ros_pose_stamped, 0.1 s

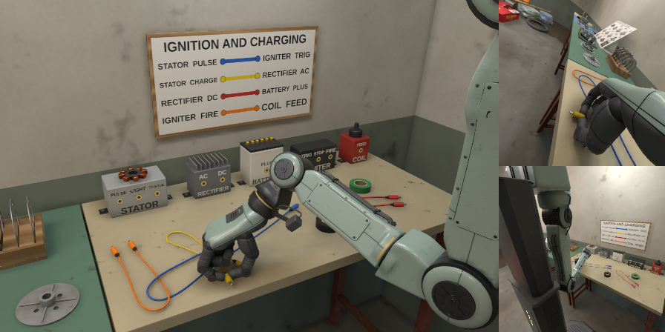R 413 209 -2, -4 5 -100, 41 91 3, 0, tips 22 44 127, 27 68 130, 8 53 86, -13 49 76. Base. Camera -187 502 562, 79 -45 -42, -49 -87 1
pose: {position: {x: 0.4130, y: 0.2092, z: -0.0023}, orientation: {x: -0.210, y: -0.977, z: -0.022, w: 0.023}}
gripper: {position: 0.0000}
thumb: {thumb_x: 0.0224, thumb_y: 0.0443, thumb_z: 0.1270}
index: {index_x: 0.0266, index_y: 0.0676, index_z: 0.1295}
middle: {middle_x: 0.0080, middle_y: 0.0525, middle_z: 0.0858}
ring: {ring_x: -0.0133, ring_y: 0.0486, ring_z: 0.0762}
base: {forward: 0.0000, left: 0.0000, turn_left: 0.000}

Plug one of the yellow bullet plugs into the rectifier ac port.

pose: {position: {x: 0.4131, y: 0.2092, z: -0.0023}, orientation: {x: -0.210, y: -0.977, z: -0.022, w: 0.023}}
gripper: {position: 0.0004}
thumb: {thumb_x: 0.0262, thumb_y: 0.0676, thumb_z: 0.1125}
index: {index_x: 0.0296, index_y: 0.0454, index_z: 0.1146}
middle: {middle_x: 0.0080, middle_y: 0.0525, middle_z: 0.0817}
ring: {ring_x: -0.0133, ring_y: 0.0486, ring_z: 0.0738}
base: {forward: 0.0001, left: 0.0000, turn_left: 0.000}
